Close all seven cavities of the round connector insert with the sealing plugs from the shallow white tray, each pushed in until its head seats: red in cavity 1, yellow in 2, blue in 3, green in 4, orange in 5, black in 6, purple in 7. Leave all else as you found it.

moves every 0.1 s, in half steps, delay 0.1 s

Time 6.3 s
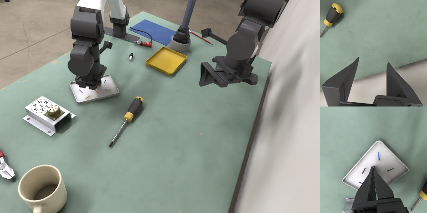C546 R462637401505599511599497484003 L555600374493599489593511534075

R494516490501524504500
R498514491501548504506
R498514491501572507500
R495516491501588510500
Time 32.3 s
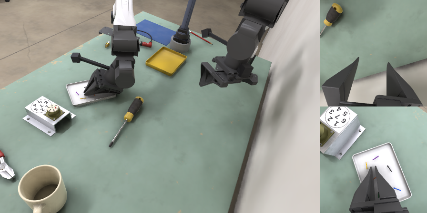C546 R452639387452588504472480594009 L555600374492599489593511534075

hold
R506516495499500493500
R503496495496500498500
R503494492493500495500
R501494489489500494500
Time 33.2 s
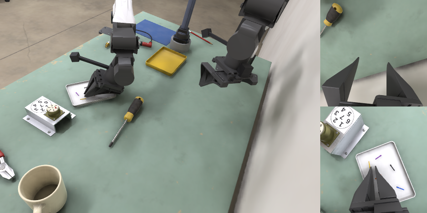C546 R453638385456590497471489595009 L555600374492599489593511534075

R497502497497500497500
hold
hold
hold
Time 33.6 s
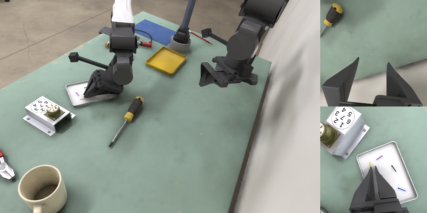C546 R453639384457590496471491595009 L555600374492599489593511534075

R501492501
R500486500500502500500
R496488496499498501500
R495494488497494505500
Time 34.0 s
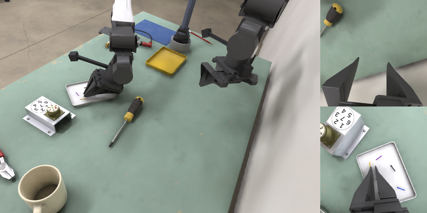C546 R453638384457590496471490595009 L555600374492599489593511534075

R494502490498492504500
R495504494
R501506499
R499506501
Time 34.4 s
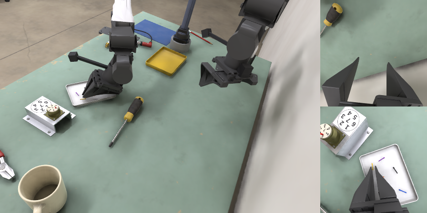C546 R452638383455589493468491594009 L555600374492599489593511534075

hold
hold
hold
R496510496501504499500
R496518493503508497500
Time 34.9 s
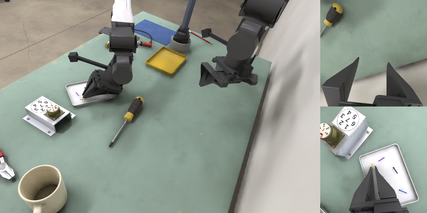C546 R452638383455589494468491594009 L555600374492599489593511534075

R498522494503508497500
R500520500
R501522504
hold
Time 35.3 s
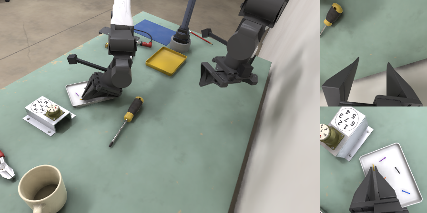C546 R452639381456590495472491595009 L555600374493599489593511534075

hold
R500524506504500499503
R501524504504500499503
R500524506504500496503
R500522506504502496495
hold
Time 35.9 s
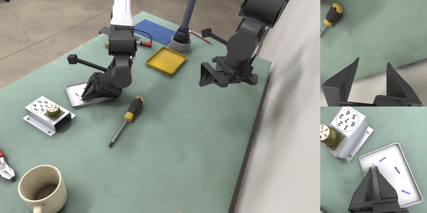C546 R451639381455589495472491596012 L555600374492599489593511534075

hold
hold
hold
R502522506504500496497
